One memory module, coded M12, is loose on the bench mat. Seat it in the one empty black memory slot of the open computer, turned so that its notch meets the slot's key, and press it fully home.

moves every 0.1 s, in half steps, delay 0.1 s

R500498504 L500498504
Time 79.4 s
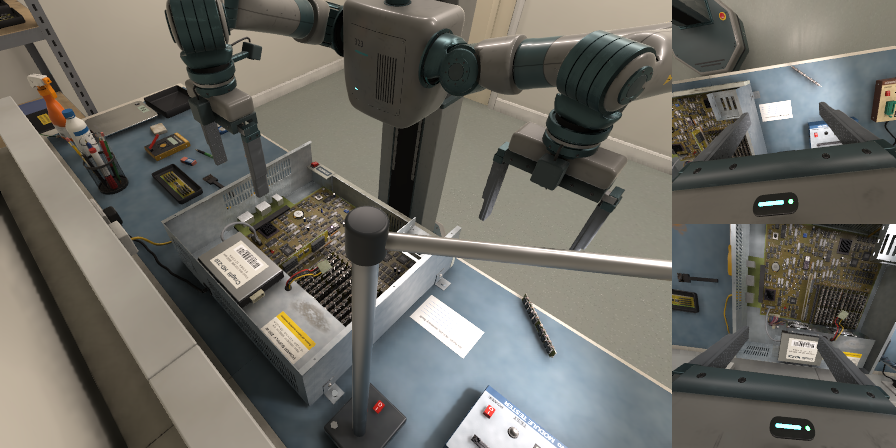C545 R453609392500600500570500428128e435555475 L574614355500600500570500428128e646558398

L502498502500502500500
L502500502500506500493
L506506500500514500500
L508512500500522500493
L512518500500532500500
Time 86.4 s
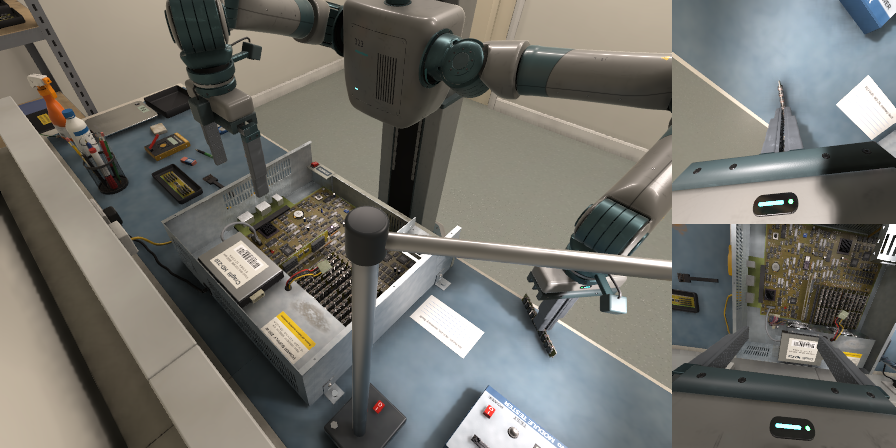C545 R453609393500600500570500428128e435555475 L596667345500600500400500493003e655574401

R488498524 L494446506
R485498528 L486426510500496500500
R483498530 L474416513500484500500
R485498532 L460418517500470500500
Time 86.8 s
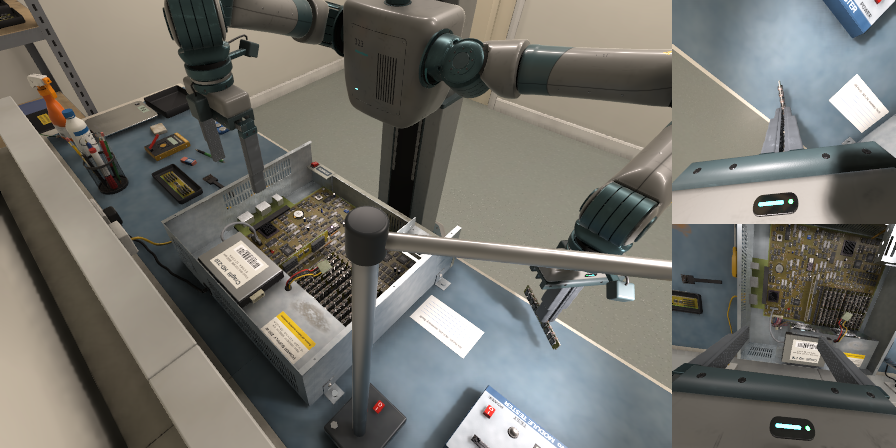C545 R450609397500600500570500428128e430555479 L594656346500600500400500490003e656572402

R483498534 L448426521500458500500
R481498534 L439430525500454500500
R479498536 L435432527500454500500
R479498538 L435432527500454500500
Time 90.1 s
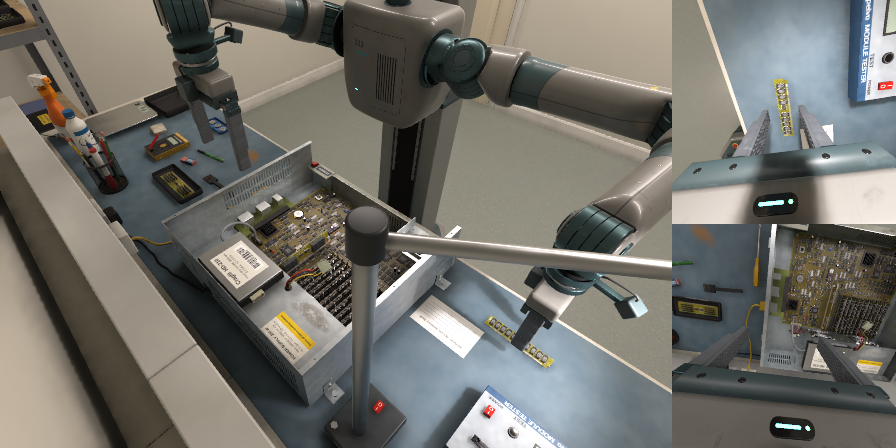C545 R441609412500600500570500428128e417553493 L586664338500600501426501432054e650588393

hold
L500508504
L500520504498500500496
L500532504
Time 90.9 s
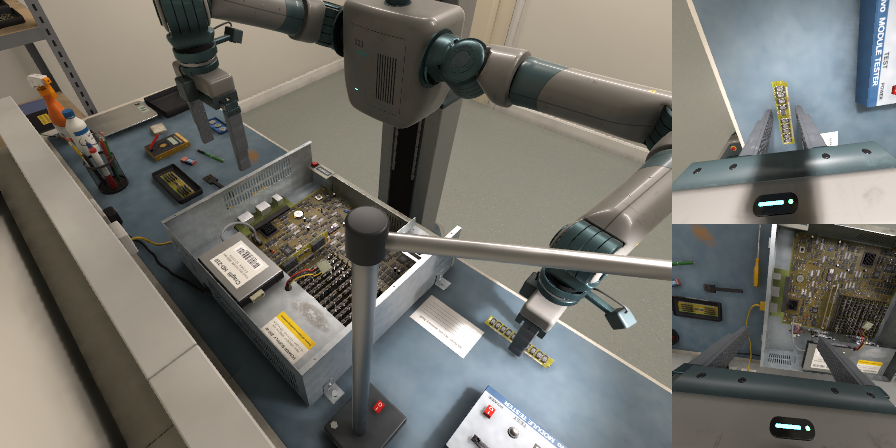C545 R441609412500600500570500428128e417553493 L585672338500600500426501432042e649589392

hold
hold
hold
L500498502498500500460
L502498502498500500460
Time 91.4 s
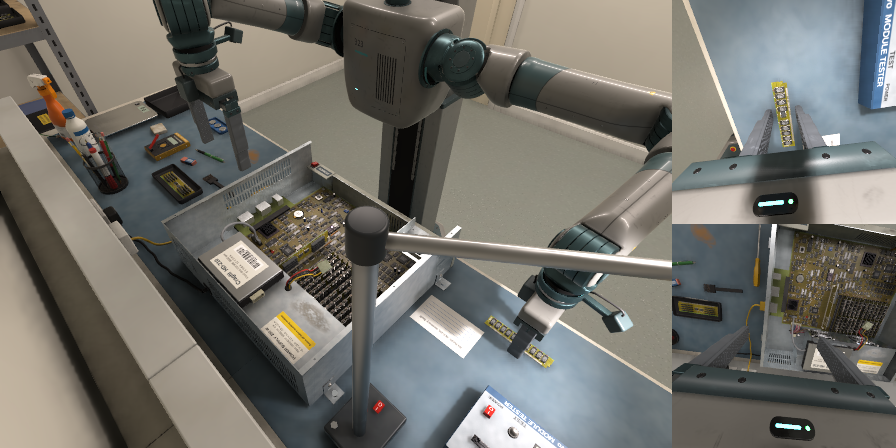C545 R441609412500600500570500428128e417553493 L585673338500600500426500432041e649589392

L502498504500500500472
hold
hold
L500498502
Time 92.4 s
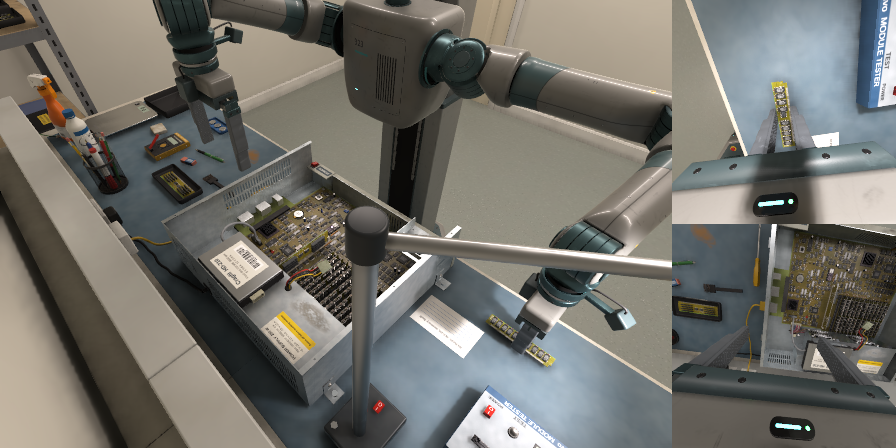C545 R441609412500600500570500428128e417553493 L586669338500600500426500432024e649588393

L476404516502490502500
L459400525504478504500
L439404535508468504500
L427410543510462506500
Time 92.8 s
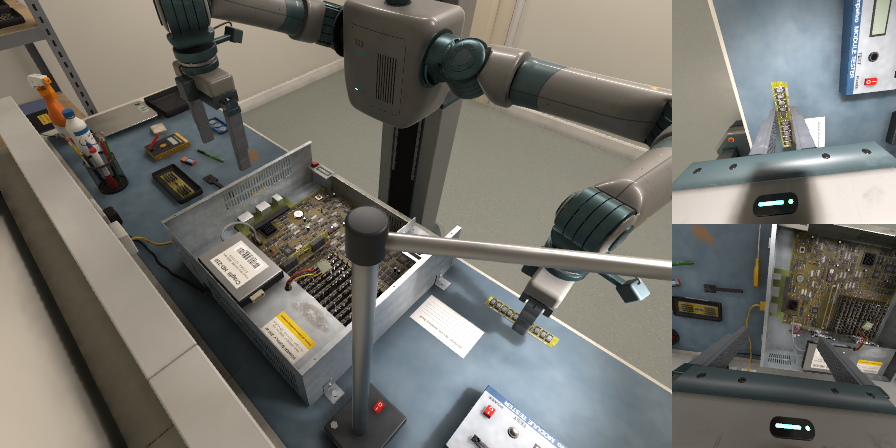C545 R441609412500600500570500428128e417553493 L579653341498600502434500425024e648589392

L419416548510458506500
L417420548510456506500
R502498504496500498500 L421430548516460508500
R502500504494500494500 L429438545522464510500e445532459
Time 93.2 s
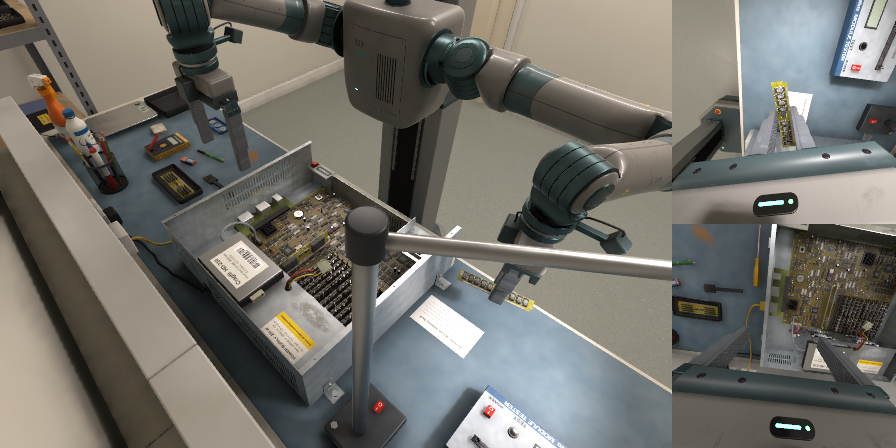C545 R441609412500600500570500428128e416553493 L565639349493600507455503411024e640596385

R504500504488500488500 L435446543528468515500
R506502504482500482500 L437450541530472517500
R510504504474500475500 L439454539532472517500
R512504504471500471500 L439456539532474517500
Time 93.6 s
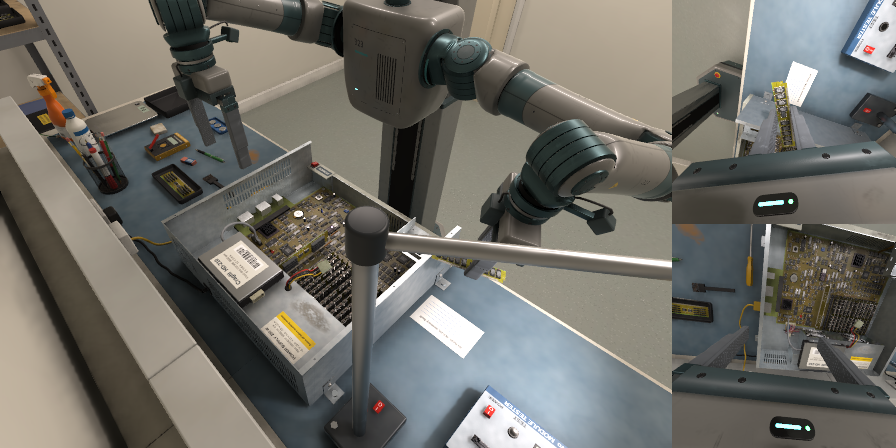C545 R443610412511599488569483429128e410557499 L553630357480595524473518405024e634600380

R512504502469500469500 L439458539532472517500
R514502502467500467500 L439460539532474519500
R516500500467500467500 L439464539534474519500
R516498500467500467500e453564559 L439466537534474517500
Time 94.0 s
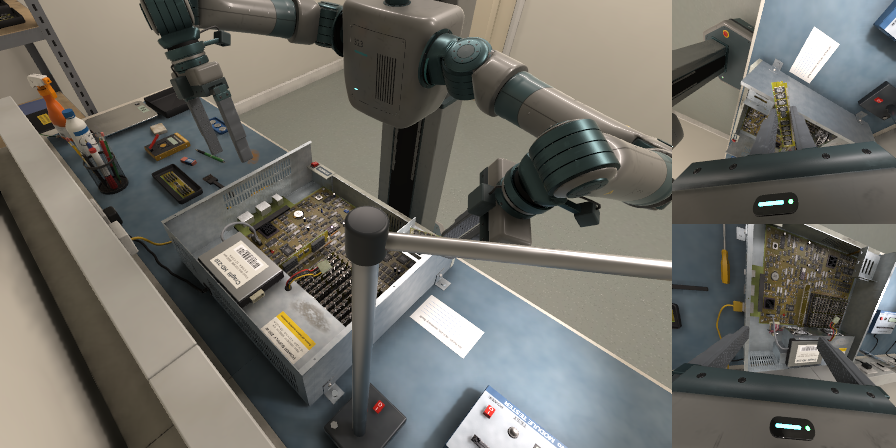C545 R445611412527592471564460434128e400567510 L543624362468588536484532407024e630601379

R516498498469500467500 L441468537536476513500
R516498498469500467500 L441468537538478511500
R518498496469500467500 L441472539540480511500
R518498494467500469486 L441476539540480511500
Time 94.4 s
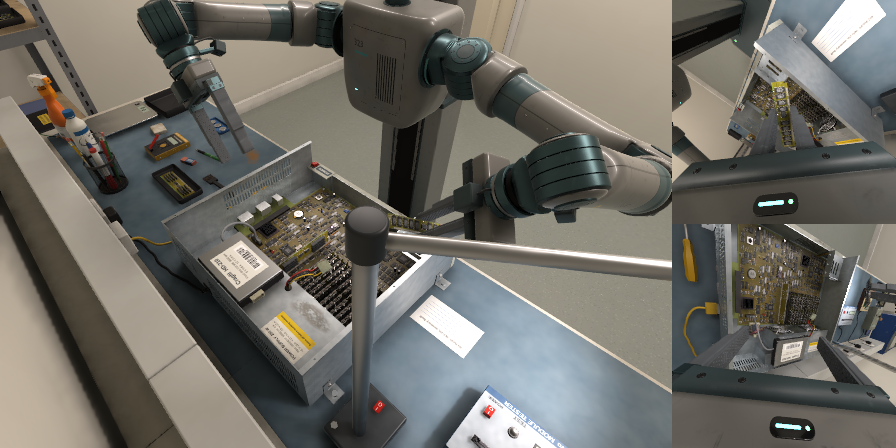C545 R448610411544578455554437444128e393579520 L533619368456575549494552415024e627604377

R522498494467500469500 L441478537540480509500
R526498491467500469482 L441478537540480509500
R530498489467500467500 L439480537540480509500
R532498485469500467488e496592520 L437482537540480509500
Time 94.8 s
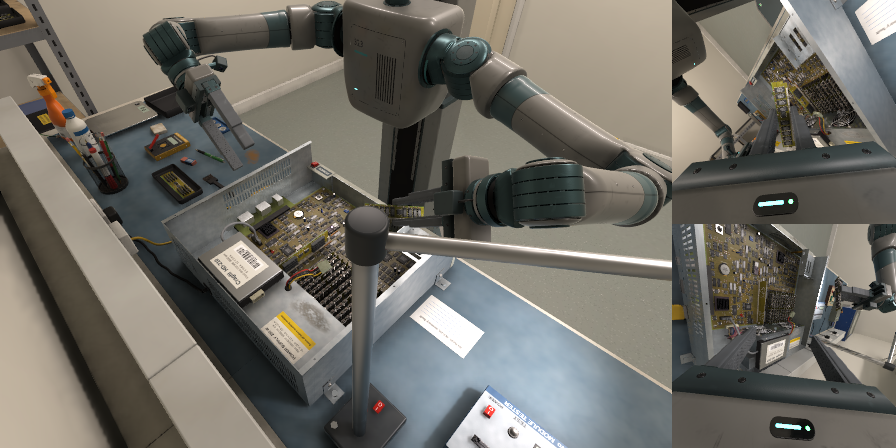C545 R452611409558555440539417461091e389594527 L521615375445558560501573431024e625607376

R536496481469500467500e502590510 L437482537540482509500
R538494479467500467488e508592502 L441484537542486507500
R540494477467500467500 L445486535544488507500
R538494477467500469488 L447486533544490505500
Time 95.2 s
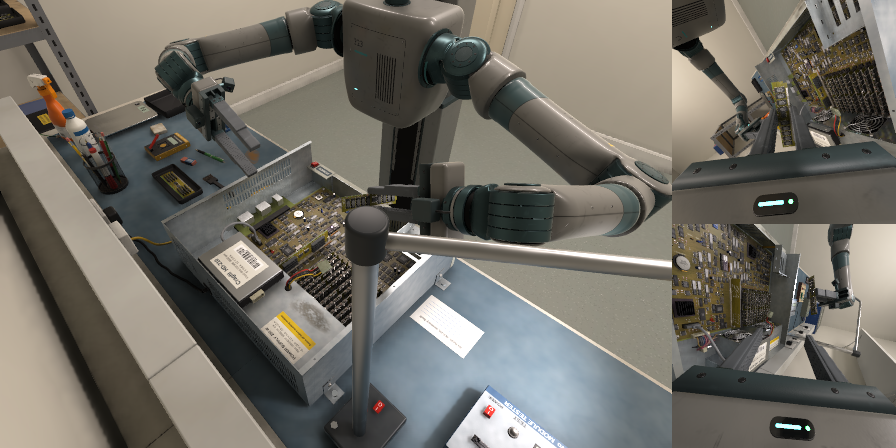C545 R459610404566531432521405478067e390609529 L511613381437539568503588452024e623612376

R539492475467500469500 L449486531544492505500
R541492475469500469494 L449484533544494505500e476532496
R547494467473500471500 L447486533544494505500e476538498
R555496457478500478500 L447486531544492505500e474550501
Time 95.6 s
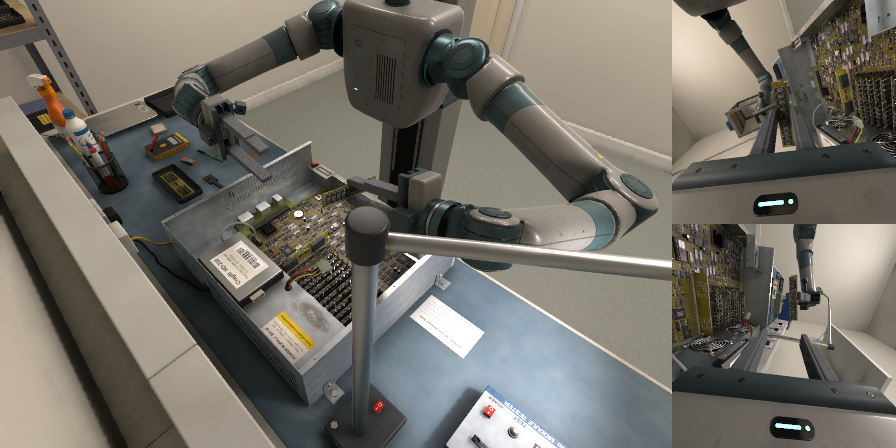C545 R465609400570508429506400494060e396628526 L503611385434521572502597474024e620617376

R561498447486500488500 L451490529540492505500e470564505
R561496441 L457490525536494505500e468568507
R551498453 L470492519526496503500e472558507
R537496469 L480494514518498502500e478544506
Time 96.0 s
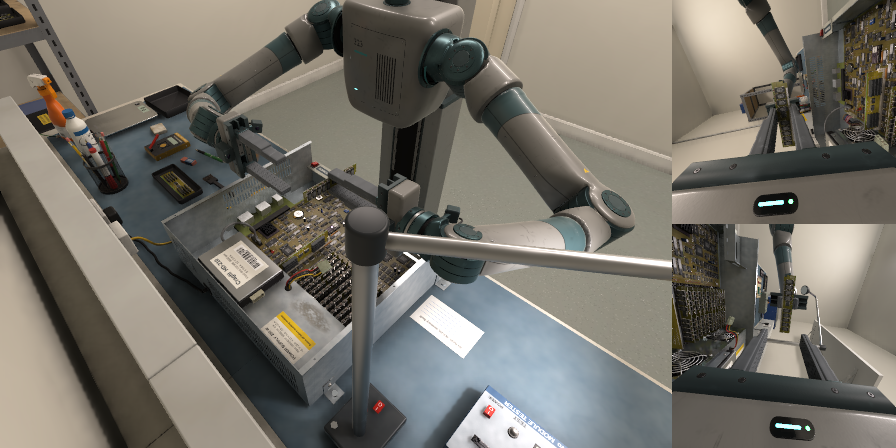C545 R476609390570500429500400500060e402634515 L495609390431503572500600496024e616628377

R516498486 L490494508e488524504
Le492512502
R502498502
hold
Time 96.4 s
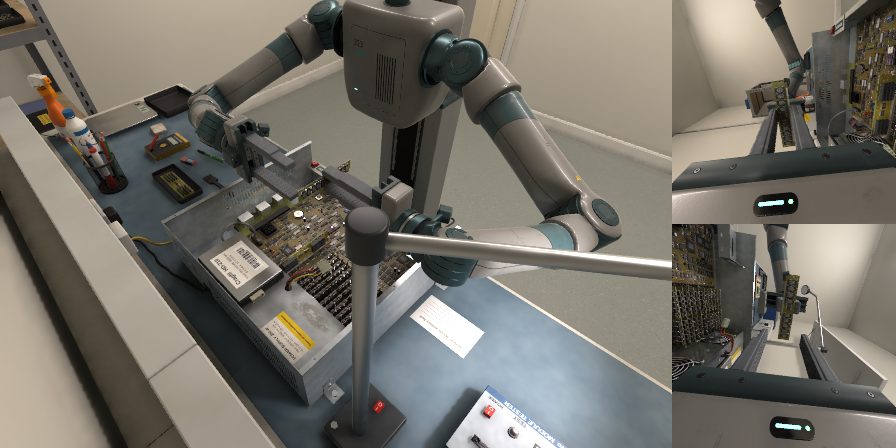C545 R478609388570500428500400500060e403633513 L493609390431500572500600500024e614631377

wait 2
L500498504
R500496506 L500498506
hold
R500496506
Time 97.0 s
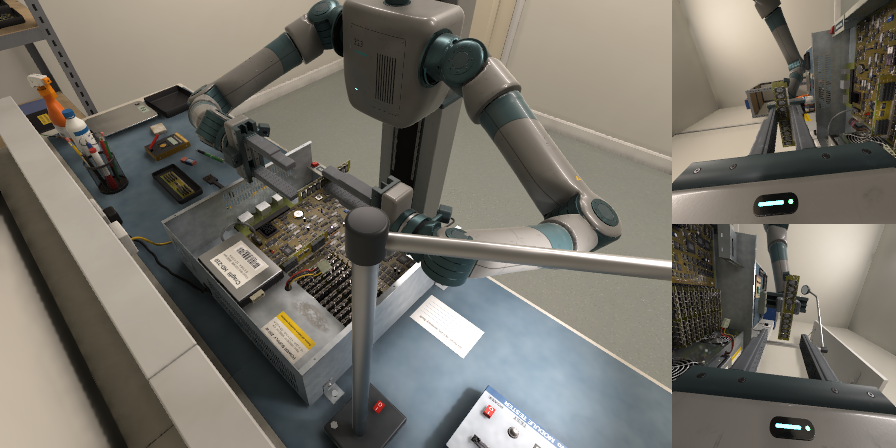C545 R478609388570501428500400500060e403633513 L493609390431500572500600500024e614631378

L500498504
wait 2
R508498496500500500495
R516498486500500500486
R529498473
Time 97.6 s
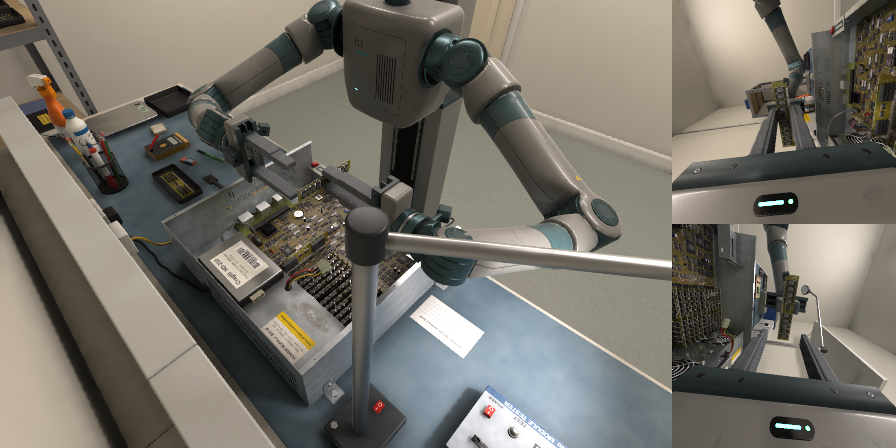C545 R478609388570501428500400500047e403632512 L493609391431500572500600500024e614631378

R537498465498502500496
R535498467
R529498475
R516498486
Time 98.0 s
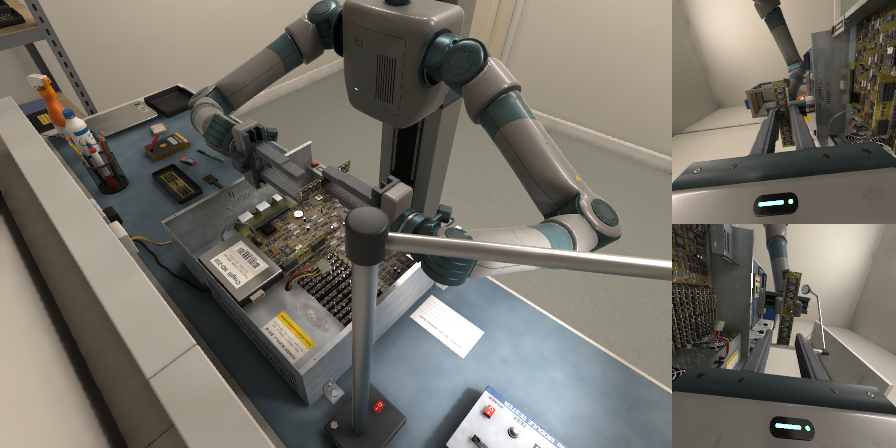C545 R484609381570500428500400500042e406631505 L493609390431500572500600500024e614631378

hold
hold
R500496504500500500460
R500498504500500500460
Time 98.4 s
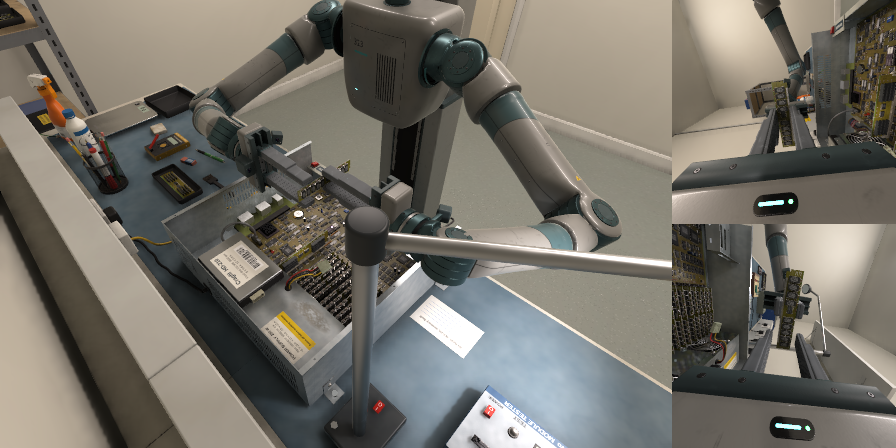C545 R486609380569500428500400500042e407631504 L493609391431500572500600500024e614631378

R500498504500500500462
hold
hold
hold
L500498502500498500518
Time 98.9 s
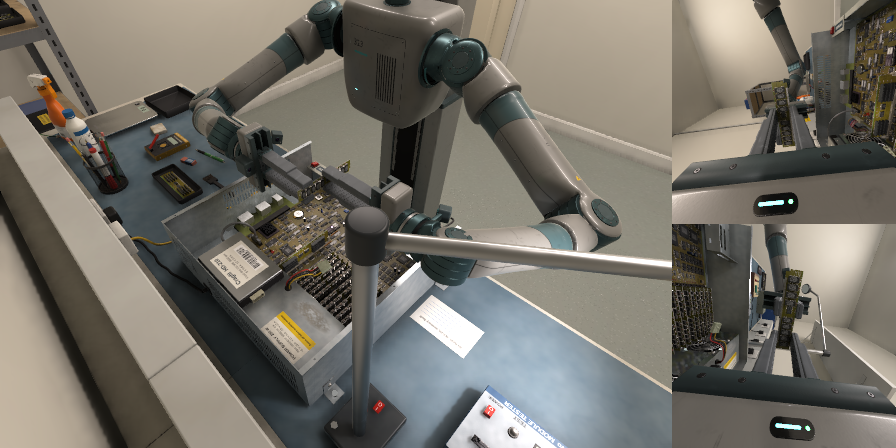C545 R486609380569500428500400500025e407631504 L493609391431500572500600500029e614631378

hold
hold
hold
L504498500500500500503
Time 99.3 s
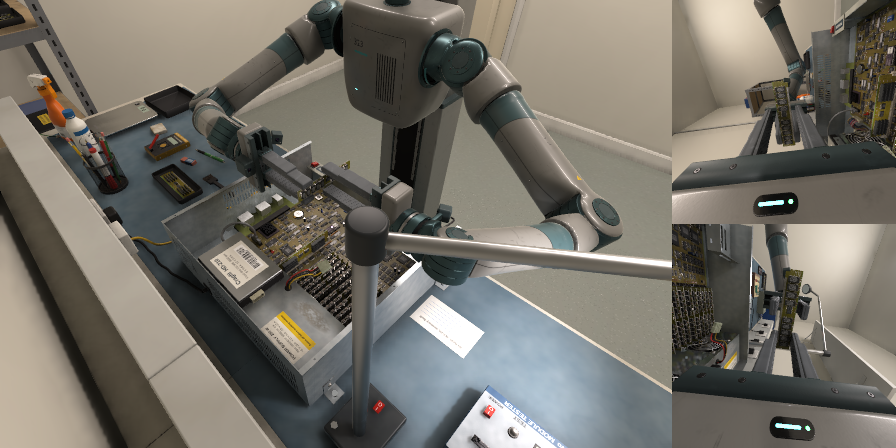C545 R486609380569500428500400500025e407631504 L493609390430500572500600500045e615631378

L512498492e496508502
L518496484496500498505e496508502
L522492480490500492500e492504498
L518490486484502484500e488486490
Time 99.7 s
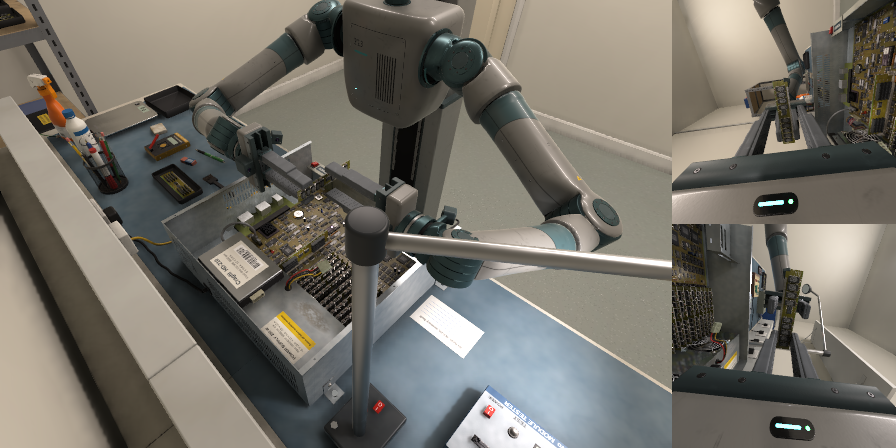C545 R486609380569500428500400500025e407631504 L496609388430502572501600498050e615631378

L512486494476502478500e484464480
L504486500471500471500
L502484502467500469500
L502484502467500469500
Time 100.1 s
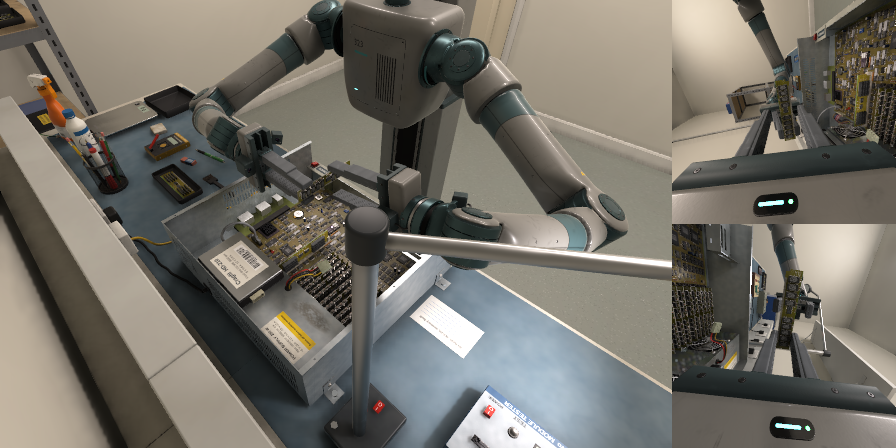C545 R486609380569500428500400500025e407631504 L497607387433524570517597483050e613623374

L502484502467500469500
L500484502467500469500
L500484502467500467500
L498484504469500467500
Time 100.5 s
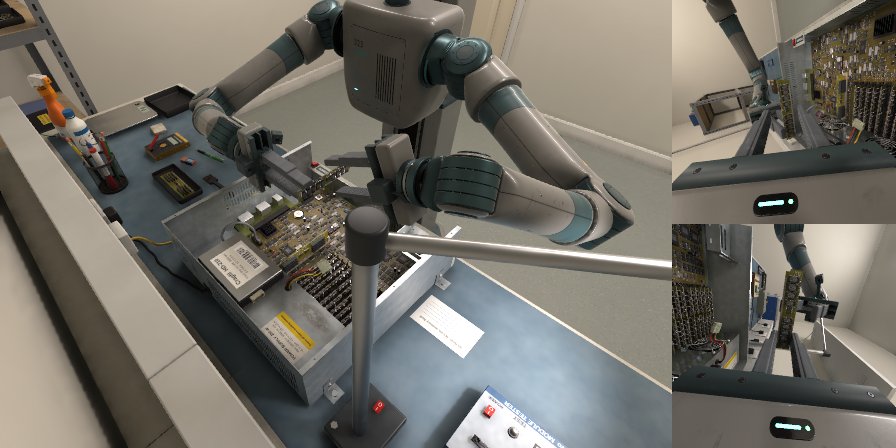C545 R486609380569500428500400500025e407631504 L497605386440550563534587464050e607614370

L498486506469498469500e446444477
L498488508467498469497e444440479
L498490506467500469500e442442481
R502496504 L496492506467500469500
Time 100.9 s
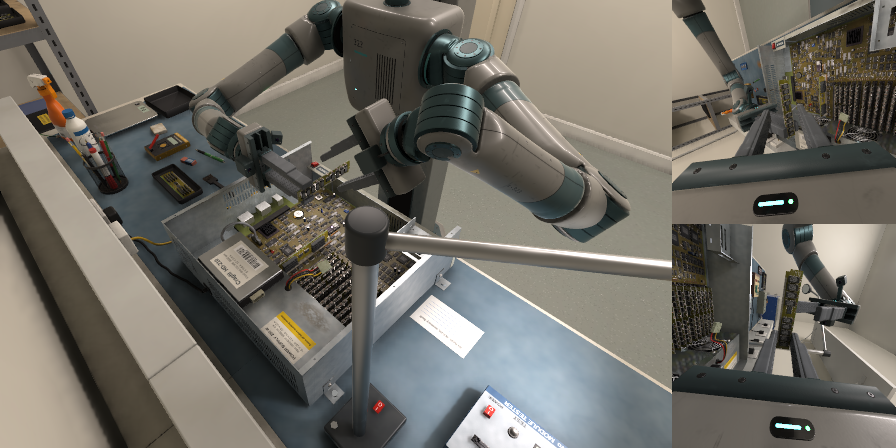C545 R486609380569500428500400500025e407631504 L497603387451571550550570449047e597604366

L496494506469500469500
L496494508467500469496e432446489
Re506506498 L496494510467500469500e436434493
Re500496498 L494494510467500467500e440424495
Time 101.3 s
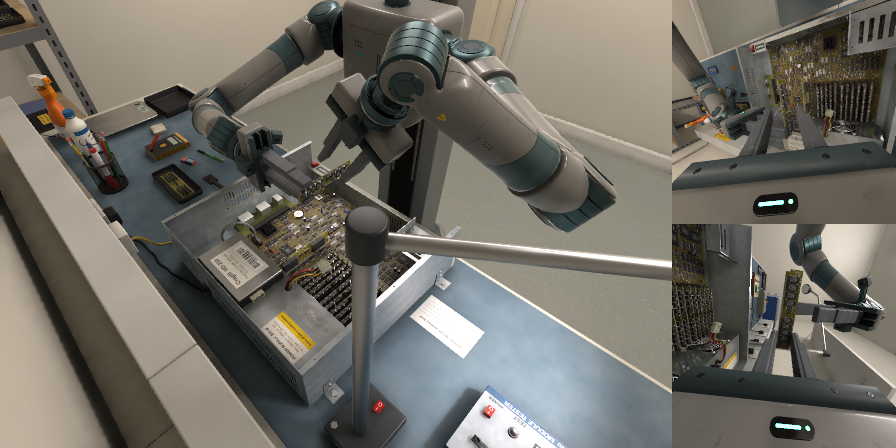C545 R486609380569500428500400500025e407631504 L496602388466588535561548437043e586594364

L494496510467500467500e440420501
L492494510469500469495e438418505
L494494510469500469500e442424507
L494492510469500471500e444422511
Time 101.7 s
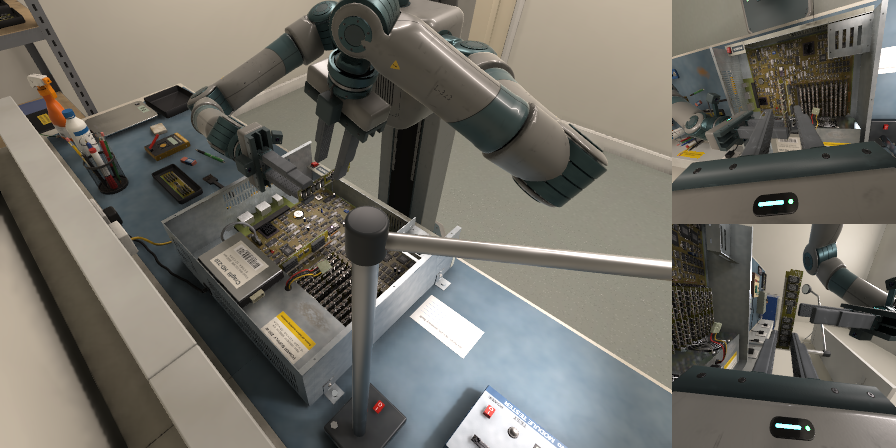C545 R486609380569500428500400500025e406630504 L495601389484597517568523430038e576580365

L496494510471500473500e448424515
L496494510476500480500e460436515
L498496508484500486500e472452513
L498496504492500492500e484472508
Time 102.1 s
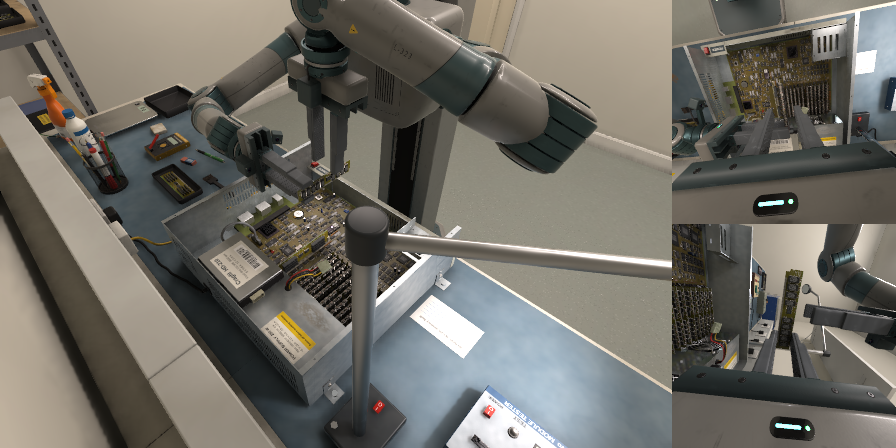C545 R486609380569500428500400500025e406630504 L494601390498600502570502428038e570568367

L500498504496500496500
hold
hold
hold
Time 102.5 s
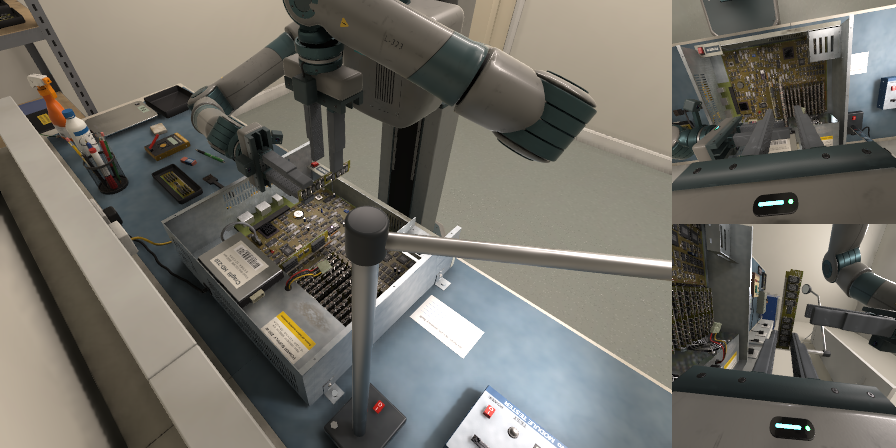C545 R486609380569500428500400500025e406630504 L494601390500600500570500428038e569566368

L500506504500500500490
L500514504500500500484e506500500
L500522504e512498500
L502522504500500502496e516496500
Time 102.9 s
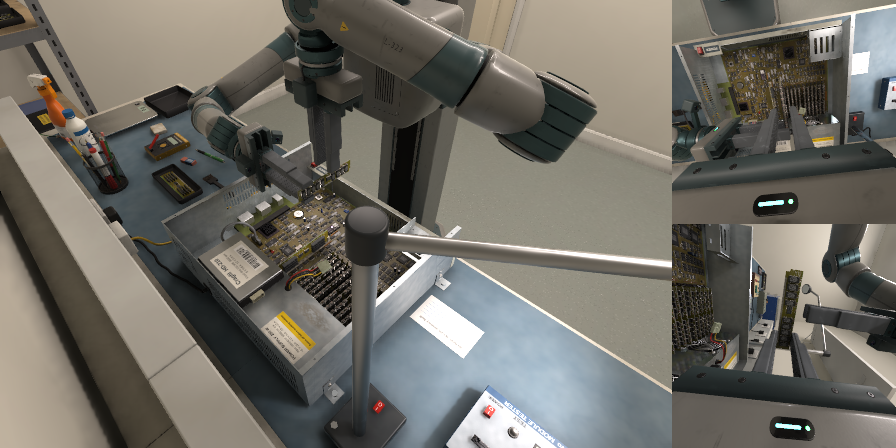C545 R486609380569500428500400500025e406630504 L494603390500600500570500428022e570566368

L502522504e512496500
L500518504e508496500
Le502494502
L500504504
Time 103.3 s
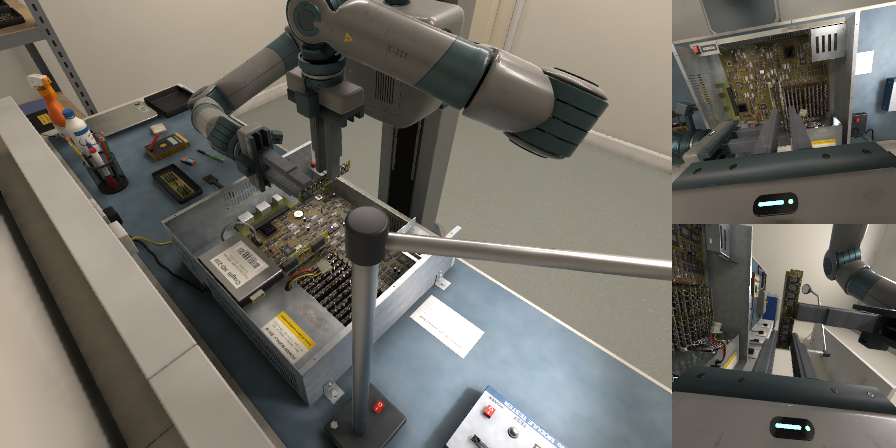C545 R486609380569500428500400500025e406630504 L494607390500600500570500428018e572565368

hold
hold
hold
L500498502500500500495
hold
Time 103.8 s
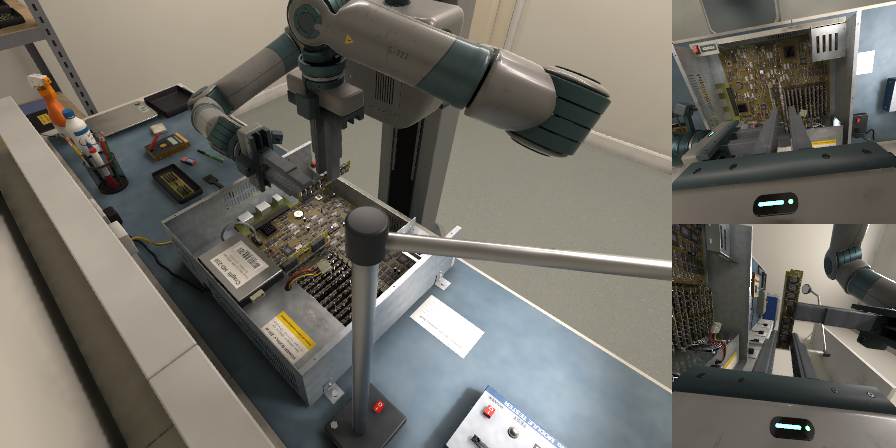C545 R486609380569500428500400500025e406630504 L494607390499600500570501428018e572565368

L500496502e498492502
Le500492502
hold
hold
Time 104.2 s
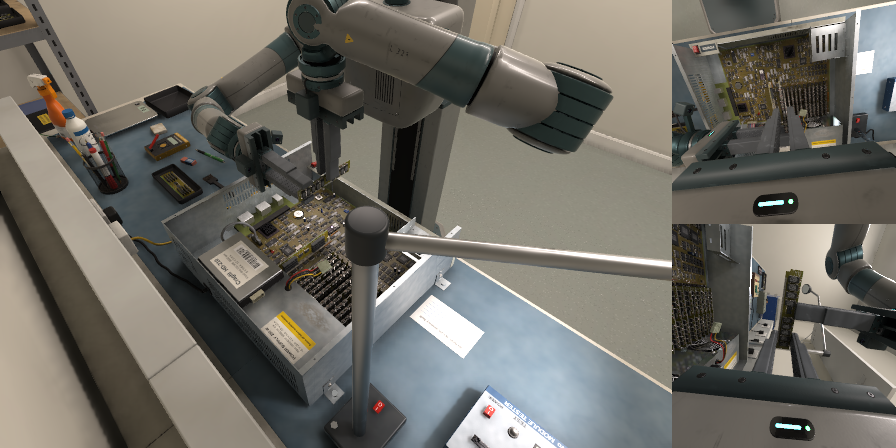C545 R486609380569500428500400500025e406630504 L494607390499600500570501428013e573563368

hold
L500498504500500500487
hold
hold
hold
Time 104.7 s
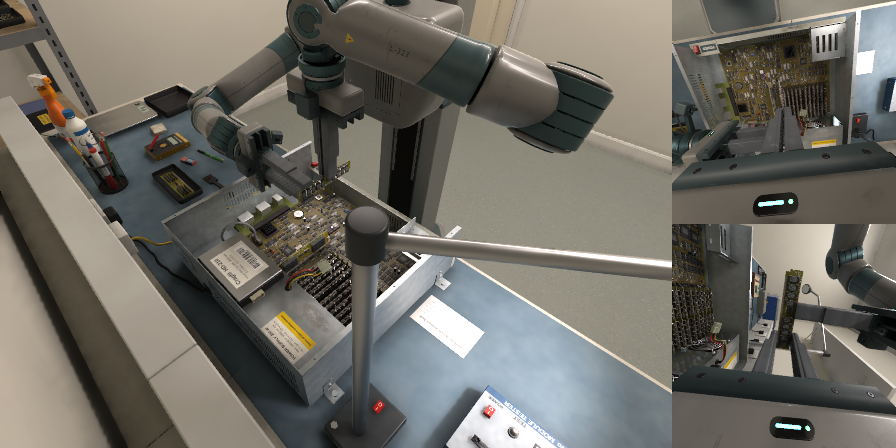C545 R486609380569500428500400500025e406630504 L494607390499600500570501428004e573563368

hold
hold
R500498502500500500531
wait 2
L500498502
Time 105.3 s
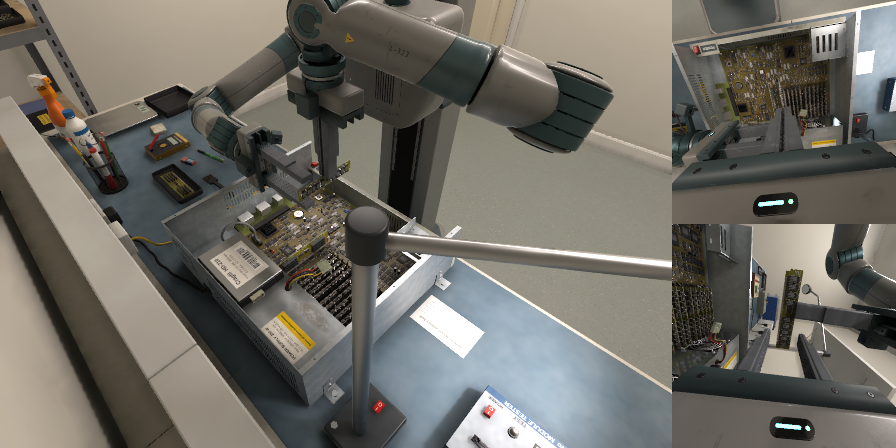C545 R486609380570500428500400500056e406630504 L494607390499600500570501428003e573563368

hold
hold
R494496512
R484496524
R463496543
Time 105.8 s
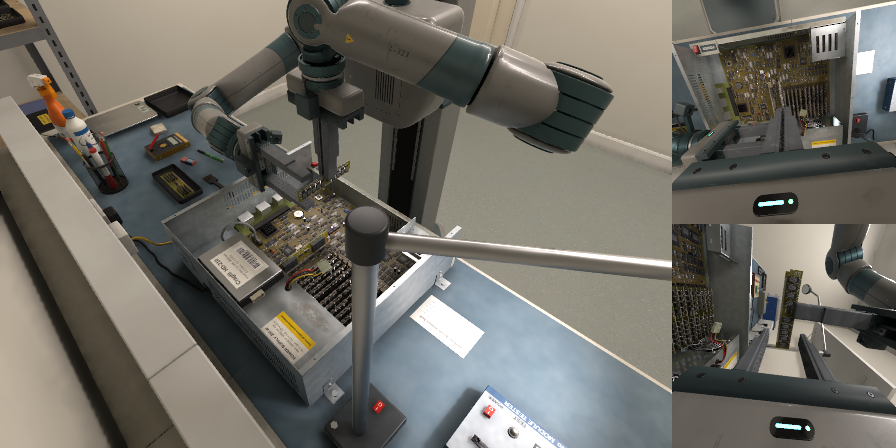C545 R485609381569500428500400500056e406630505 L494607390499600500570501428003e573563368

R447496563
R434492585
R430490601
R430490613
